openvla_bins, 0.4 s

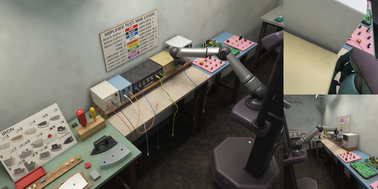R 290 -238 2100, -15 63 76, 79 -39 48, 0, tips 13 36 106, 18 55 109, 6 45 63, -11 43 56, -22 41 51. Base. Camera 2113, -6 -76 -65

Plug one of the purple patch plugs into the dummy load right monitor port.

128 128 128 128 128 128 33 129 118 130 127 138 128 128 127 133 128 127 131 129 127 131 128 128 128
